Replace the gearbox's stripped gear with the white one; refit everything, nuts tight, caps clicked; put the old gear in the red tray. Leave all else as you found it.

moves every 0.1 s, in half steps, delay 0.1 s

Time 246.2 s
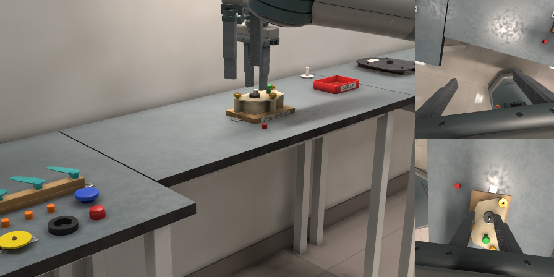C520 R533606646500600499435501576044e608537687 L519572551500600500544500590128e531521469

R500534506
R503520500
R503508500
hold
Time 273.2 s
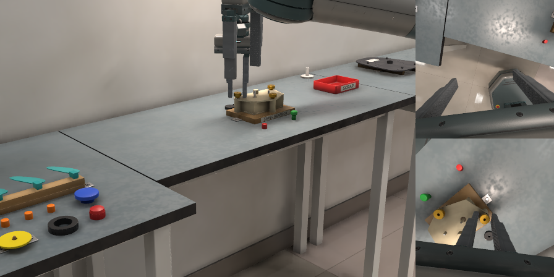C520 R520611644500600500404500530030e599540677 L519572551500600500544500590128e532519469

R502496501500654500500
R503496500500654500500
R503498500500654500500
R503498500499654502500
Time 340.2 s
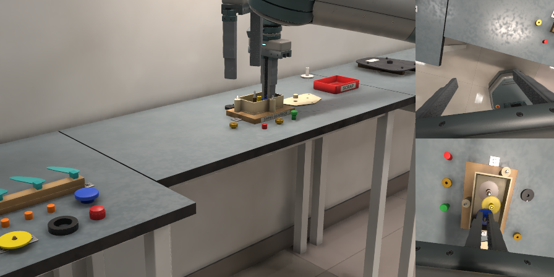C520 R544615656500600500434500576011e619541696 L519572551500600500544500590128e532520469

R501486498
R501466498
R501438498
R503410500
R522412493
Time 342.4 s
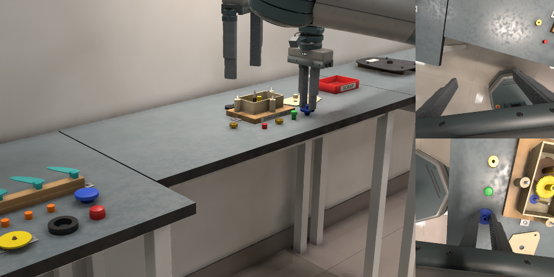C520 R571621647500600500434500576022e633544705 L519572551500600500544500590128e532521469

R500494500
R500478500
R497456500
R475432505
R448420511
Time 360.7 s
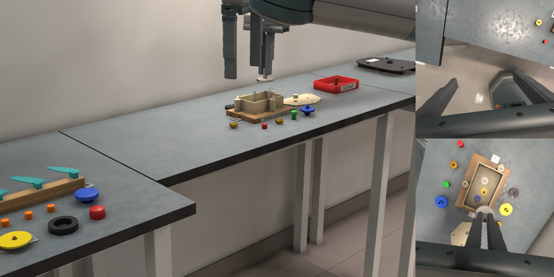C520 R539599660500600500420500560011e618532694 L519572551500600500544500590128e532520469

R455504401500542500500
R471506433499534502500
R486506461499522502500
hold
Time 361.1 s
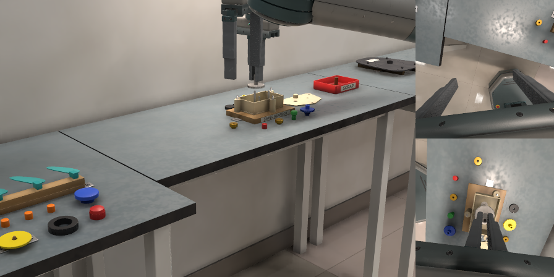C520 R533600647500600500433500575011e609532687 L519572551500600500544500590128e532520469

hold
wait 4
R503498503
R505498504
hold
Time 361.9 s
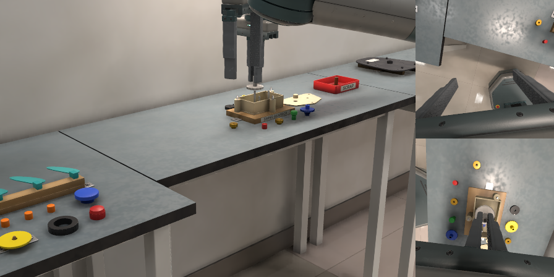C520 R533600647500600500435500576011e609533687 L519572551500600500544500590128e532520469

hold
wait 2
R502500501
R502504501
R502510501
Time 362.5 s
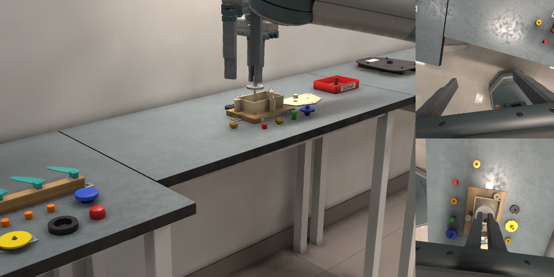C520 R533600647500600500435500576011e609533687 L519572551500600500544500590128e532520469

R501514498
R501518498
R501518498
R503514500
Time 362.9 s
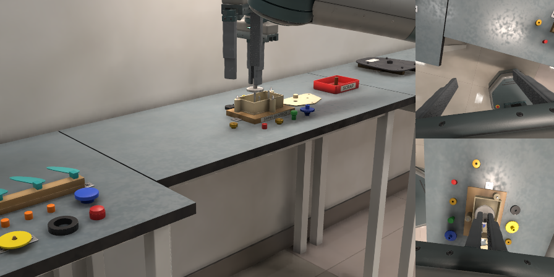C520 R533603647500600500435500576011e609534687 L519572551500600500544500590128e532520469

hold
hold
hold
hold
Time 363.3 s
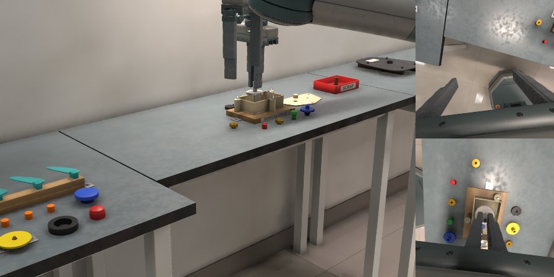C520 R533604647500600500435500576011e609535687 L519572551500600500544500590128e532520469

R503514500
R502532501
R502554501
R502564501e493534496
R503554500e494528498
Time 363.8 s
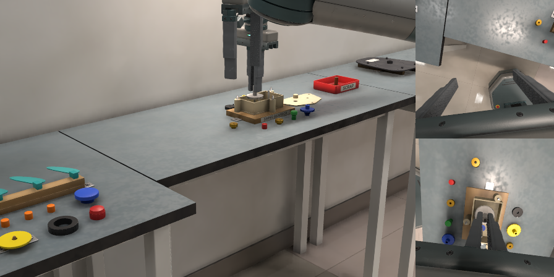C520 R533610647500600500435500576011e608539687 L519572551500600500544500590128e532520469

R503538500e494520498
R503520500e497514497
Re497508497
hold
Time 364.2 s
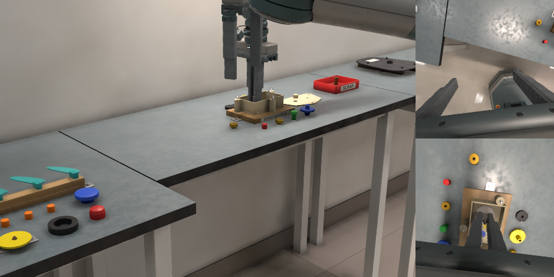C520 R533616647500600500435500576011e608541687 L519572551500600500544500590128e532520469

hold
hold
R503500500500500500519
hold
hold
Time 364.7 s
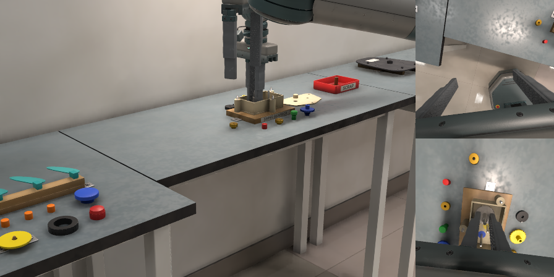C520 R533616647500600500435500576030e608541687 L519572551500600500544500590128e532520469

hold
R502488501
R502472501
R502446501
R503422500
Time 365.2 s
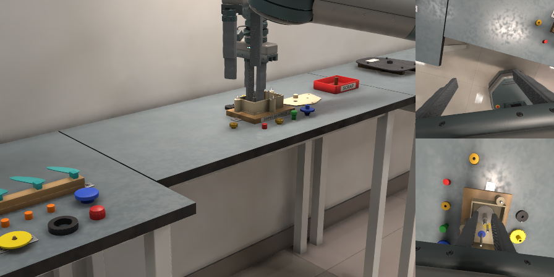C520 R533615647500600500435500576030e608539687 L519572551500600500544500590128e532520469

R499418517
R491436553
R483468588
R479500611
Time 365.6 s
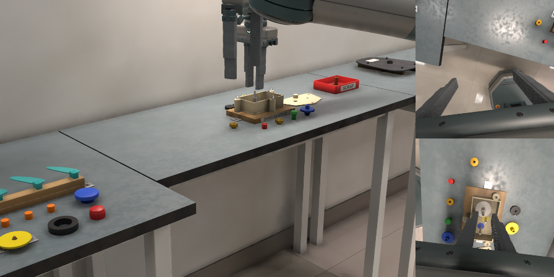C520 R532603651500600500435500576030e610534688 L519572551500600500544500590128e532520469

R478526615
R479548611
R483558594
R488560566
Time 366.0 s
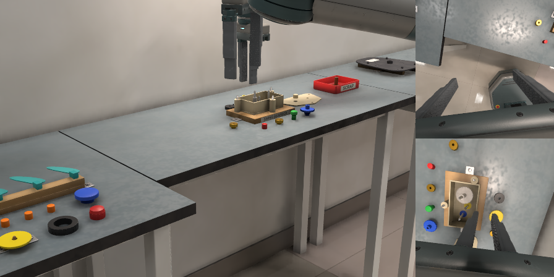C520 R528608669500600499435501576030e611538689 L519572551500600500544500590128e532520469

R495548540
hold
hold
R502502501
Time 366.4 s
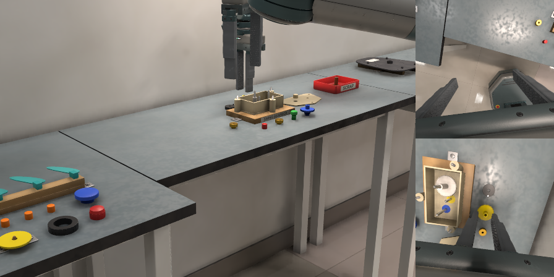C520 R527615675500600500435500576030e611541690 L519572551500600500544500590128e532520469

hold
hold
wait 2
R501514498
R501530498
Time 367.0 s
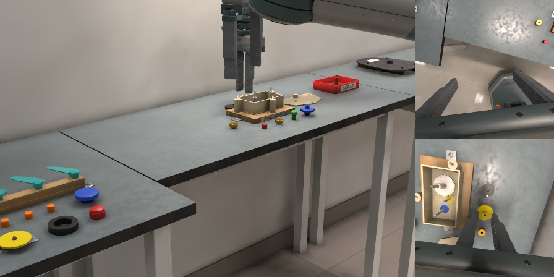C520 R527615675500600500435500576030e611542689 L519572551500600500544500590128e532520469

R500538500
R500534500
R500520500
R503510500
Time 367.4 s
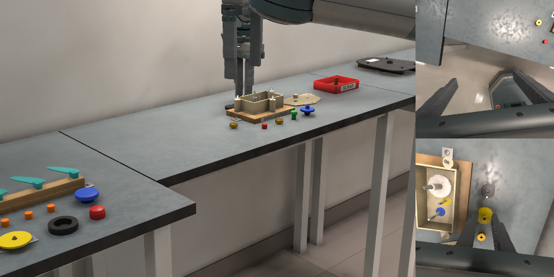C520 R526621675500600500435500576030e610545689 L519572551500600500544500590128e532520469

hold
R503500500
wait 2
R503498500500500500470
hold
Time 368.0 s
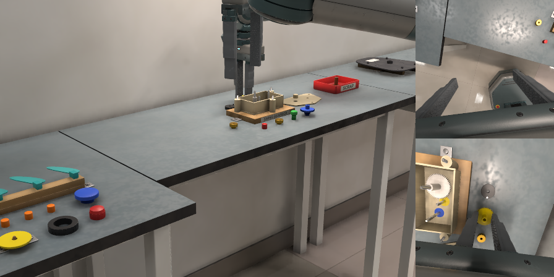C520 R526622675500600500435500576030e611545689 L519572551500600500544500590128e532520469

hold
hold
R503486497
R505466494
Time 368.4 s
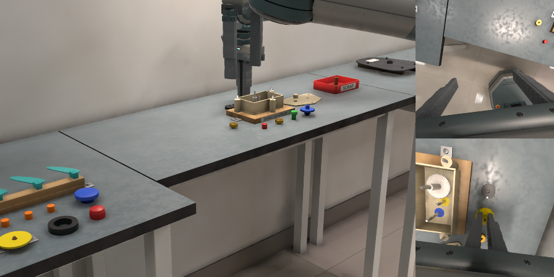C520 R526622675500600500435500576011e611545689 L519572551500600500544500590128e532520469

R510440482
R520416464
R528406442
R538406425e507442504
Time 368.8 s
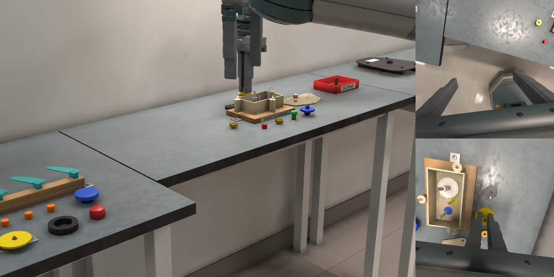C520 R528611671500600500435500576011e612539690 L519572551500600500544500590128e532520469

R544424411e504454501
R548448407e503468500
R543480419e497490497
R529512448e498504499
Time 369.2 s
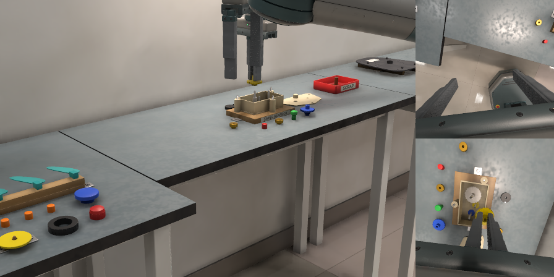C520 R535601657500600501435499576011e614533691 L519572551500600500544500590128e532520469

R515532473e493520496
R506534492
R503524497
hold
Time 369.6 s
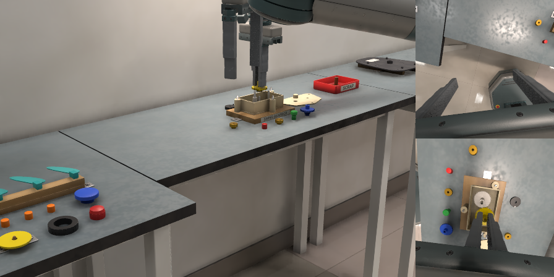C520 R536606654500600500435500576011e613535691 L519572551500600500544500590128e532520469

R503504500
hold
hold
R502502501
R501504498
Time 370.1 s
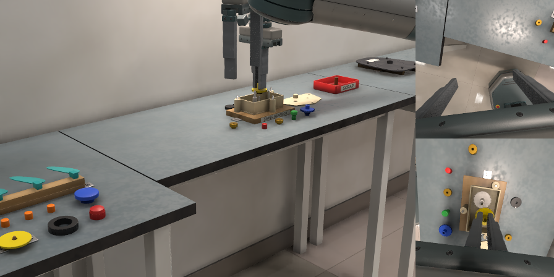C520 R536607654500600500435500576011e613536691 L519572551500600500544500590128e532520469

R501510498
R501514498
R503518500
R502518501
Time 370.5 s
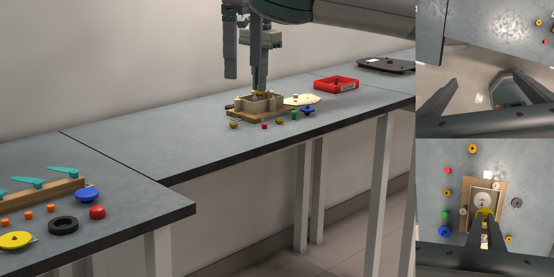C520 R536609654500600500435500576011e613537691 L519572551500600500544500590128e532520469

R502514501
hold
hold
R503498500
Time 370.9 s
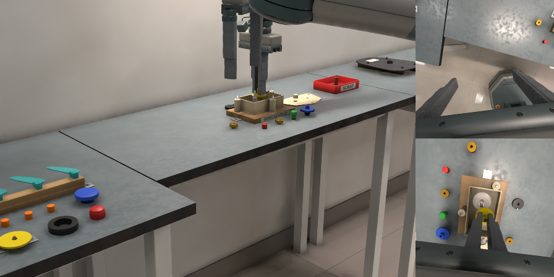C520 R536611654500600500435500576011e613538691 L519572551500600500544500590128e532520469

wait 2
R503514500
R503530500
R503536500
R501530498
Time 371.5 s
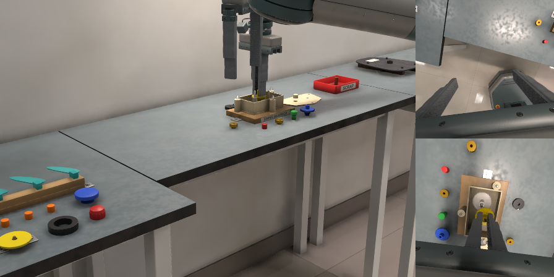C520 R537614654500600500435500576011e613540691 L519572551500600500544500590128e532520469

hold
hold
hold
R503500500
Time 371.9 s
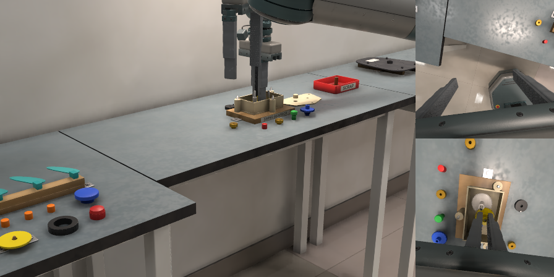C520 R536617654500600500435500576011e613541691 L519572551500600500544500590128e532520469

hold
hold
R502498501500500500519
hold
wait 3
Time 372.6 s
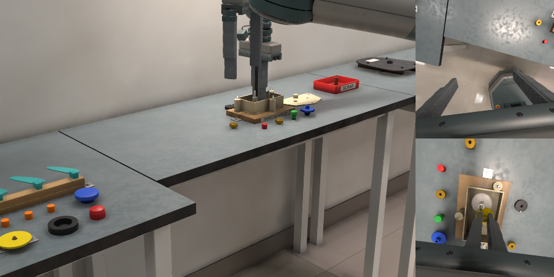C520 R536617654500600500435500576020e613541691 L519572551500600500544500590128e532520469

hold
hold
R503490500
R503478500
R503464500
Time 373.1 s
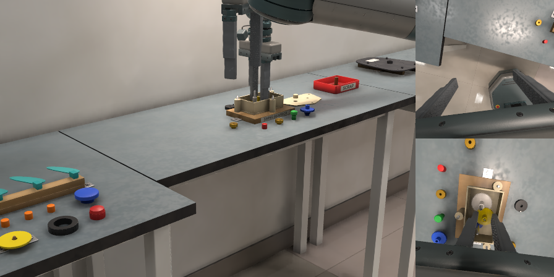C520 R536616654500600500435500576030e613541691 L519572551500600500544500590128e532520469

R507452498
R526446494
R554446489
R582460484
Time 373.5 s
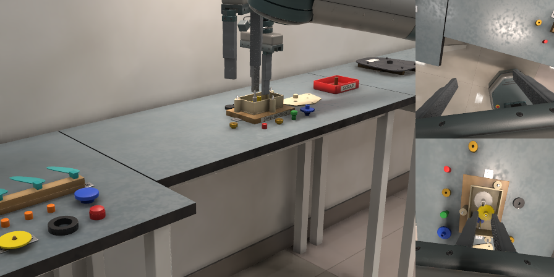C520 R539608653500600500435500576030e615537693 L519572551500600500544500590128e532520469

R602476479
R613494478e559494542
R617510477e560502541
R614526477e558506537
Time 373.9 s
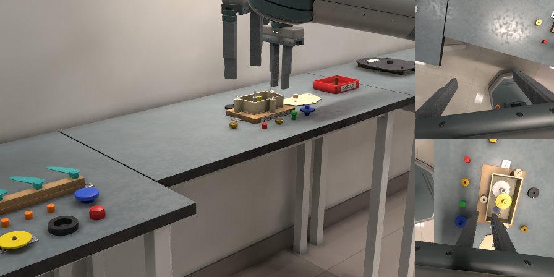C520 R555606650499600500435499576030e625535700 L519572551500600500544500590128e532520469

R608538479e552518534
R582544484
R557544488
R532536493
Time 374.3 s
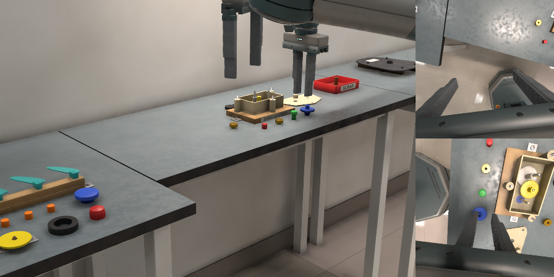C520 R569612647499600500435499576030e632537704 L519571551500600500544500590128e531519469

hold
hold
hold
hold
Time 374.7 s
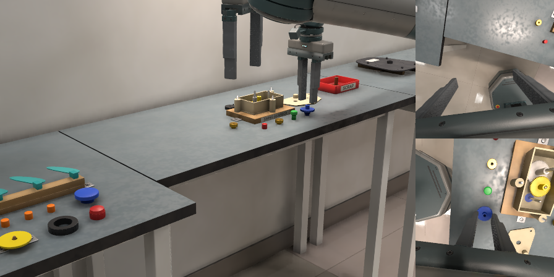C520 R571615647500600500435500576030e633539705 L519572551500600500544500590128e531519469

R503514500
R501528498
R501532498
R500524500
R502514501
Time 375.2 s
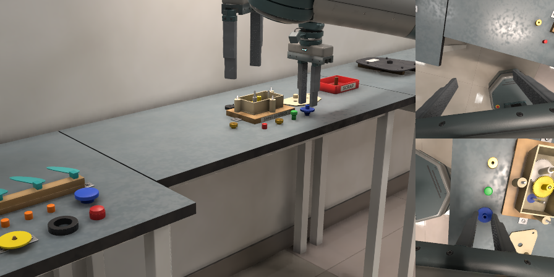C520 R571619646500600500435500576030e632542705 L519572551500600500544500590128e531519469

R503506500
hold
hold
hold
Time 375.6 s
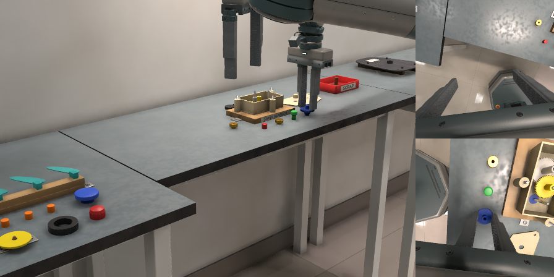C520 R571620647500600500435500576030e632542705 L519572551500600500544500590128e531519469

R501498498500500500470
hold
hold
hold
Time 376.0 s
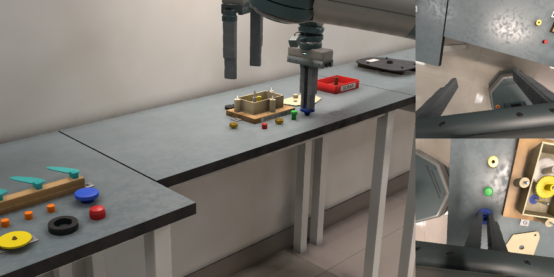C520 R571620646500600500435500576011e632542705 L519572551500600500544500590128e531519469

R499488502
R495468503
R481446507
R460426516
R438420523
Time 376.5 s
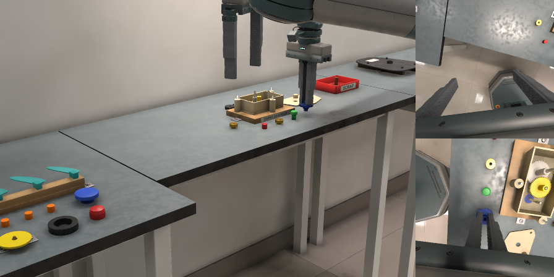C520 R569615647500600500435500576011e632540705 L519572551500600500544500590128e531519469

R418422528
R407434531
R399446535e449468464
R406464536e449482464
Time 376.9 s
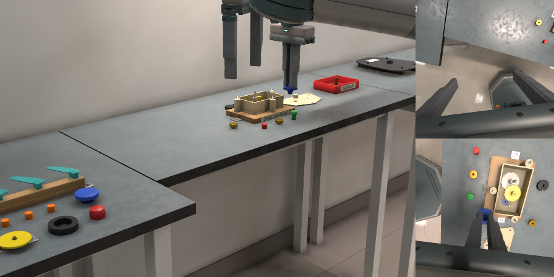C520 R555603652501600500435501576011e625534700 L519572551500600500544500590128e531519469

R423482529e458490469
R448496521
R472504511
R488502505
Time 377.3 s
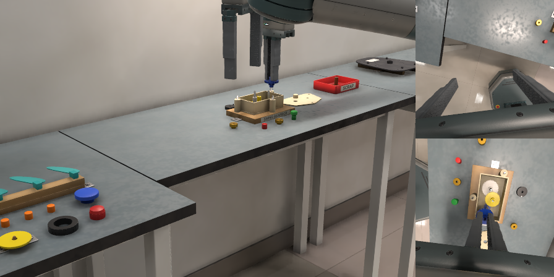C520 R544601656501600500435501576011e620532696 L519572551500600500544500590128e531520469

hold
hold
hold
R501502498502502501500
R501504498
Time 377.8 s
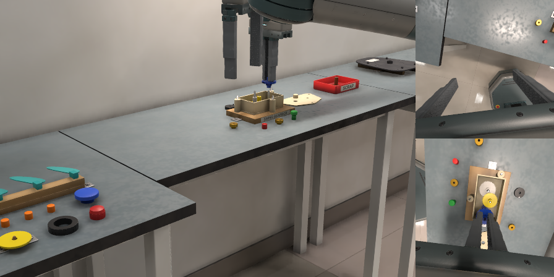C520 R544602656500600500435500576011e619532696 L519572551500600500544500590128e532520469

R501510498
R503514500
R503518500
R503518500
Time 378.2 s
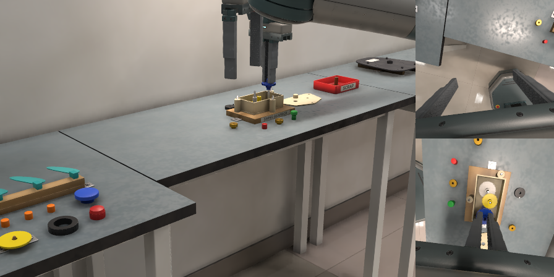C520 R544604656500600501435499576011e619533696 L519572551500600500544500590128e532520469

R503514500
hold
hold
hold
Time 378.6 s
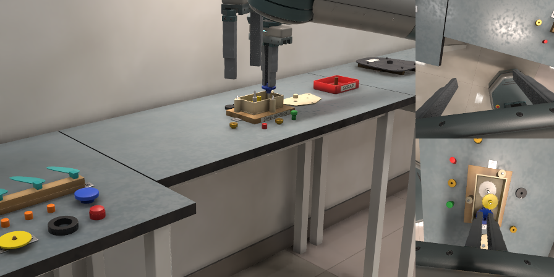C520 R544606656500600501435499576011e619535696 L519572551500600500544500590128e531520469

hold
R501512498
R500526500
R502542501
R502550501
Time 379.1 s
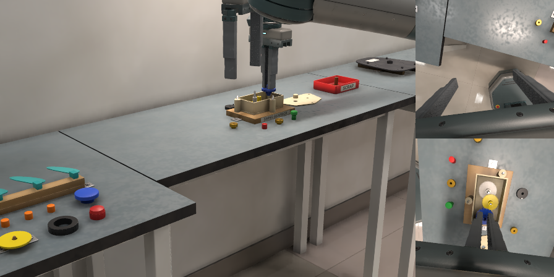C520 R544609656500600501435499576011e619536696 L519572551500600500544500590128e531520469

R503542500
R503530500
R503516500
hold
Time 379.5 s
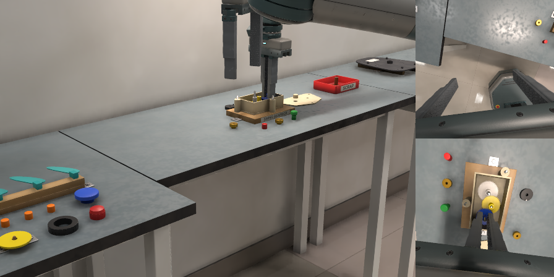C520 R544615656500600501435500576011e619540696 L519572551500600500544500590128e531520469

hold
hold
R501500498500500500519
hold
hold
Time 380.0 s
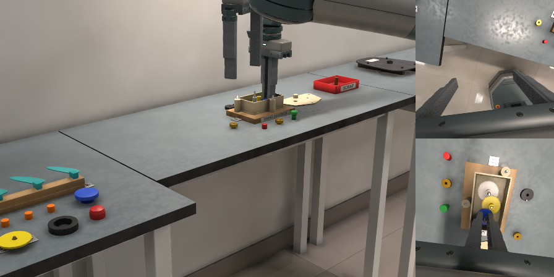C520 R544615656500600501435499576029e619540696 L519572551500600500544500590128e531520469

hold
R502490501
R502478501
R502460501
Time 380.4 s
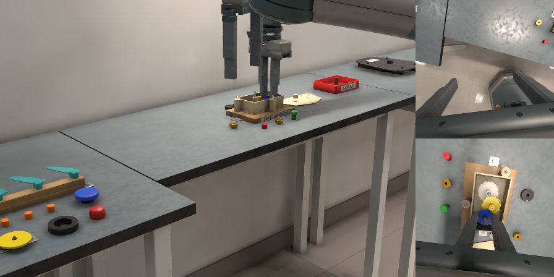C520 R544615656500600501435499576030e619539696 L519572551500600500544500590128e531520469

R503444500
R515440516
R538450548
R559470579
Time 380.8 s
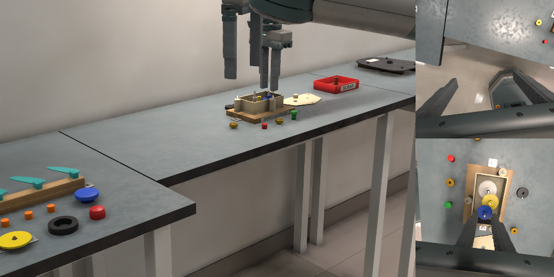C520 R545606658500600501435499576030e621535698 L519572551500600500544500590128e531520469

R575494600
R581512608
R581524611e598514552
R579536607e591514544
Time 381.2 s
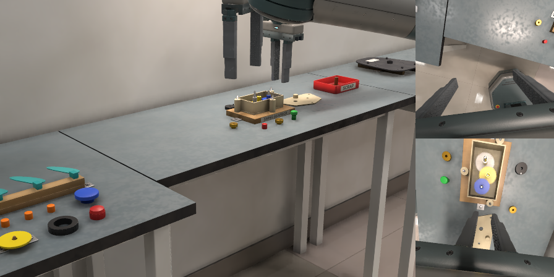C520 R557607675499600501435499576030e636536707 L519572552500600500544500590128e532520469

R576548602
R565556587
R548556564
R530546539
